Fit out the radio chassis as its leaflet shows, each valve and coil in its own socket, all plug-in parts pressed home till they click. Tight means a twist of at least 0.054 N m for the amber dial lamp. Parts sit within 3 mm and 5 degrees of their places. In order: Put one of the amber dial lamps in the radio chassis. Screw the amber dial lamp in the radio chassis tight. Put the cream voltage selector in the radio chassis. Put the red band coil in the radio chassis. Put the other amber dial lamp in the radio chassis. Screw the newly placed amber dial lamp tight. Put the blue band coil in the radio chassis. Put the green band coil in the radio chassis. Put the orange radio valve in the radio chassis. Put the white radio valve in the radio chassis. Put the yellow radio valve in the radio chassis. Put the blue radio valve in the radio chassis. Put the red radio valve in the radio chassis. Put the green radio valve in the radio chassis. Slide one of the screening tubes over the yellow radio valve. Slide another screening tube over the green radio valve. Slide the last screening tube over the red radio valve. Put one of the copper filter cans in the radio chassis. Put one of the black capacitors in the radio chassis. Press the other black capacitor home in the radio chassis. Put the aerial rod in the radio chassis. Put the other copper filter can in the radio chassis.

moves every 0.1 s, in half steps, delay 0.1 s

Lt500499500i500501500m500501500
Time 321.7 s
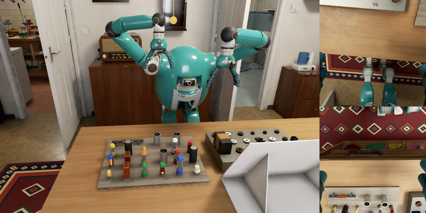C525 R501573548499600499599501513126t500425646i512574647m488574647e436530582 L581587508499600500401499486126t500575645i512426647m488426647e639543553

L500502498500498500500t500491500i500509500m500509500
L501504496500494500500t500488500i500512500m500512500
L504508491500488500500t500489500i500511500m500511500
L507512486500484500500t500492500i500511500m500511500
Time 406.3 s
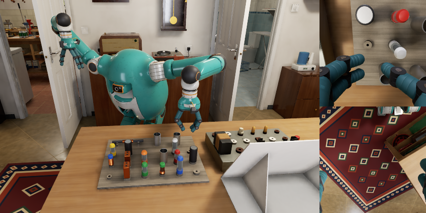C525 R377573554499600500589501455126t500425646i512574647m488574647e342530618 L531618453501600500400501494023t500520645i512480647m488481646e573563516

L395504472
L397504471
L397502473498498500500
L395502473
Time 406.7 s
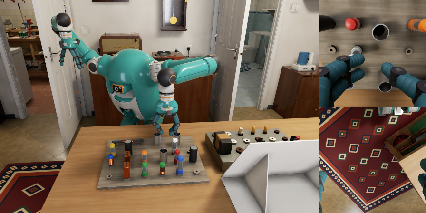C525 R377573554499600500589501455126t500425646i512574647m488574647e342530618 L508618447500600501400500493023t500520645i512480647m488481646e562561500

L395502472e426490437
L395502472
L395502472500498500500
L397504473
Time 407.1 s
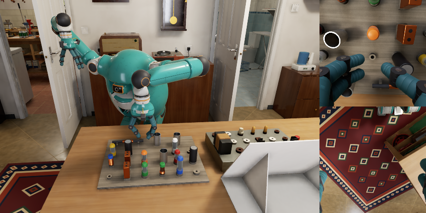C525 R377573554499600500589501455126t500425646i512574647m488574647e342530618 L484619441500600500400500493023t500520645i512480647m488481646e546559486

L397504473
L397502471
L395502472498498500500
L395504473e398502477
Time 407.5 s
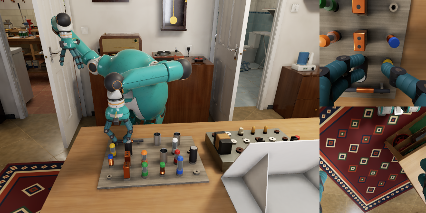C525 R377573554499600500589501455126t500425646i512574647m488574647e342530618 L461619434500600501400500492023t500520645i512480647m488481646e525560476

L395504472e389504483
L395506472e387514490
L399512475e387520498
L412516476
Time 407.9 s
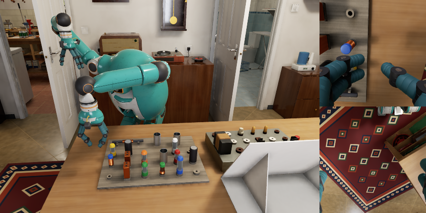C525 R377573554499600500589501455126t500425646i512574647m488574647e342530618 L438621428500600501400500491023t500520645i512480647m488481646e500562472

L430522482498498500500
L456524488
L478522493
L493514496
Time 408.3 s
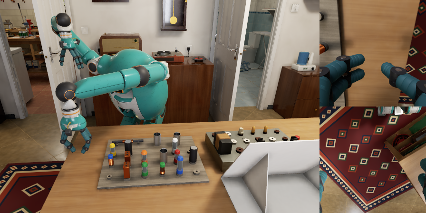C525 R377573554499600500589501455126t500425646i512574647m488574647e342530618 L425625425500600501401500490023t500520645i512480647m488481646e480567474

hold
hold
hold
B499502500
B495508500
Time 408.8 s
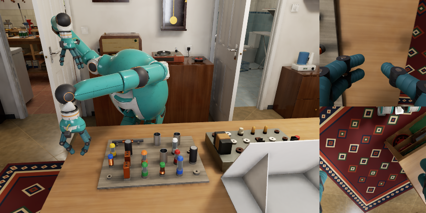C525 R377573554499600500589501455126t500425646i512574647m488574647e342530618 L424627424500600500401500490023t500520645i512480647m488481646e479568474

B489515500
B484522500
L504498501 B481528500
B479531499
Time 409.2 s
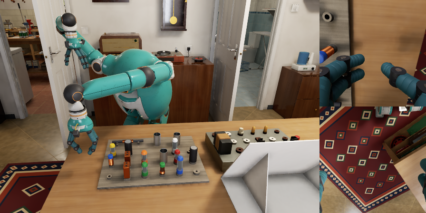C525 R386573555499600500589500455126t500425646i512574647m488574647e349530619 L433626426500600500401500490023t500520645i512480647m488481646e486568475

B479531499
B480528500
B483524500
B487519500
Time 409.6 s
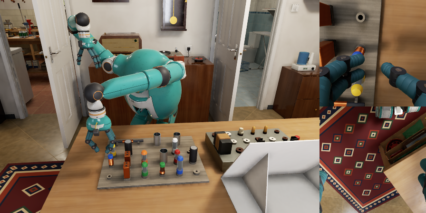C525 R402573557499600500589501455126t500425646i512574647m488574647e366530622 L449626428500600500401500490023t500520645i512480647m488481646e502568477

B492512500
hold
hold
B500500500
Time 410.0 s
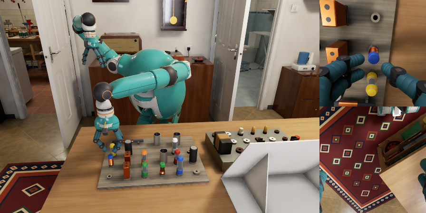C525 R408573558499600500589501455126t500425646i512574647m488574647e373530623 L454626428500600500401500490023t500520645i512480647m488481646e509568478

L498506499
L500510498
L496512499
L494514499
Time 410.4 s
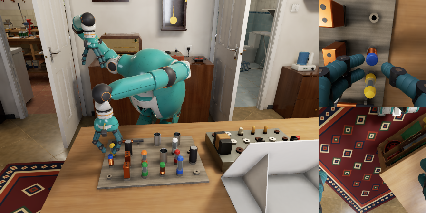C525 R408573558499600500589501455126t500425646i512574647m488574647e372530623 L454628428500600500401500490023t500520645i512480647m488481646e508569478

L496522501
L500528500
L502528500
L500520500
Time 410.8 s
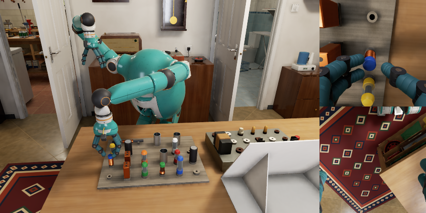C525 R408573558499600500589501455126t500425646i512574647m488574647e373530623 L453633428500600501401500490023t500520645i512480647m488481646e508572478

L500510500
L500504500
hold
hold
L502502500t500496500i500504500m500504500
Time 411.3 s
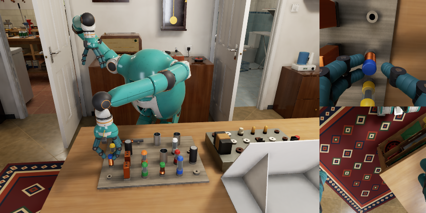C525 R408573558499600500589501455126t500425646i512574647m488574647e373530623 L453635428500600500401500490023t500520645i512480647m488481646e508573478

Lt500495500i500505500
Li500505500m500505500
Lt500495500i500505500m500505500
Lt500495500i500505500m500505500
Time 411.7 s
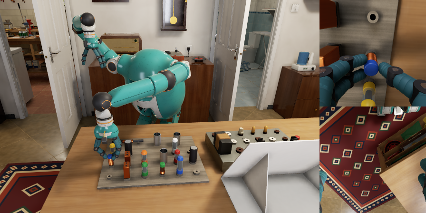C525 R408573558499600500589501455126t500425646i512574647m488574647e373530623 L453635428500600500401500490014t500516645i512485647m488485647e508573478

Lt500499500i500501500m500501500
L502490500t500492496i500507497m500506497
L502478500t500484492i500512494m500512494
L502458500t500479489i500516492m500516493
L511442502
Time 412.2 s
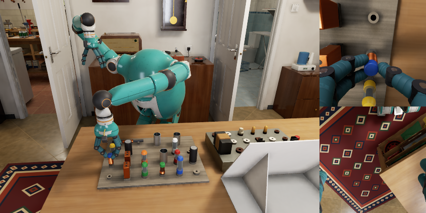C525 R407573558499600500589501455126t500425646i512574647m488574647e373530623 L454633428500600500401500490010t500514645i512487647m488487646e509572478

L532428507i500516494
L558426511t500481491
L580438516
L593458519
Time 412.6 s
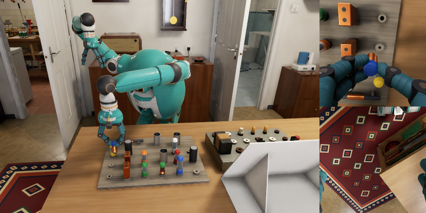C525 R407573558499600500589501455126t500425646i512574647m488574647e373530623 L461618429500600500400500490009t500513644i512487646m488487646e517563477

L601474519
L603484519
L606490520502498500500
L606494520e596486524
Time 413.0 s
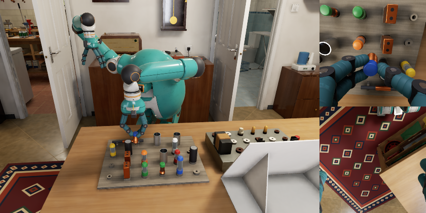C525 R407573558499600500589500455126t500425646i512574647m488574647e372530623 L482611434500600500400500490009t500513644i512487647m488487646e542558478

L605494518e594490531
L604492521
L604492521
L604494521
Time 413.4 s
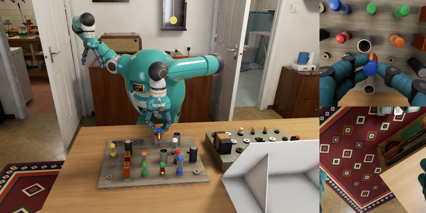C525 R407573558499600500589500455126t500425646i512574647m488574647e372530623 L506610438500600500401500489009t500513644i512487647m488487646e563557484

L605494518
L605492518
L604492521
L604494521
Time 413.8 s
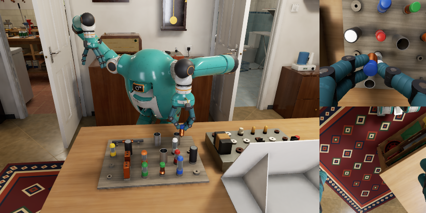C525 R408573558499600500589500455126t500425646i512574647m488574647e373530623 L529608443500600500401500489009t500513644i512487647m488487646e581558495

L606494520
L605492518500498500500
L605492518i500517492
L604494521
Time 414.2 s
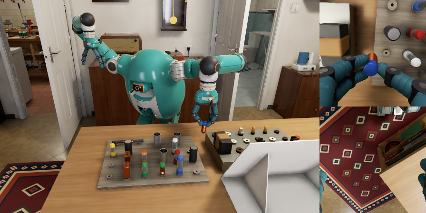C525 R407573558499600500589501455126t500425646i512574647m488574647e373530623 L552607448500600500401500489009t500513644i512487647m488487646e594561507

L604494521
L605492518e529514545
L603492519e527520543
L604494521
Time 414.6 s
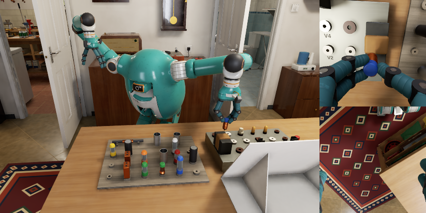C525 R407573558499600500589501455126t500425646i512574647m488574647e373530623 L575605452500600500401500488009t500513644i512487646m488487646e602563519

L606494520
L605492518
L603494519
L606494520
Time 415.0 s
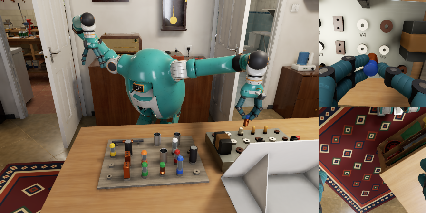C525 R408573558499600500589501455126t500425646i512574647m488574647e373530623 L598604457500600500401500488009t500513644i512487646m488487646e606565528

L606494520e502486518
L604496521e498480511
L603502519500498498500e498488500
L603512517e498498492
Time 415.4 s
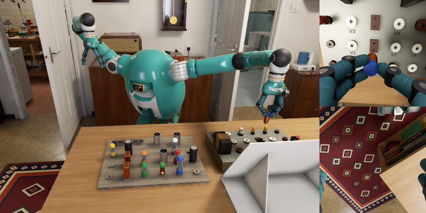C525 R408573558499600500589501455126t500425646i512574647m488574647e373530623 L622603462500600500401500488009t500513644i512487646m488487646e607563531

L594532517e499502486
L584550515e497510486
L560560510
L532562507
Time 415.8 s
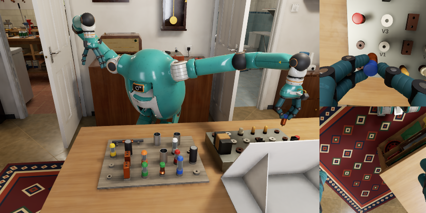C525 R407573558499600500589501455126t500425646i512574647m488574647e373530623 L643609466500600500401500487009t500513644i512487646m488487646e606564529

L515550503
L506534501
L502516500
hold
